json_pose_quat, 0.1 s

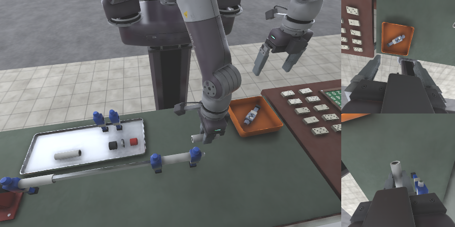R 475 21 925, 1 0 -100, 100 0 1, 22. L 339 262 1053, 0 0 -100, 0 -100 0, 94. Base. Camera 733 -126 1390, -62 9 -78, 16 99 -2
{"right": {"position": [0.475, 0.021, 0.925], "rotation": [0.004, 0.706, 0.709, 0.001], "gripper": 0.022}, "left": {"position": [0.339, 0.262, 1.053], "rotation": [0.001, -1.000, 0.000, -0.002], "gripper": 0.094}, "base": [0.000, 0.000, 0.000]}

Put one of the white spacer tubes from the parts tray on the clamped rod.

{"right": {"position": [0.504, 0.054, 0.928], "rotation": [0.001, 0.705, 0.709, 0.005], "gripper": 0.017}, "left": {"rotation": [0.000, -1.000, 0.000, -0.002]}, "base": [0.000, 0.000, 0.001]}
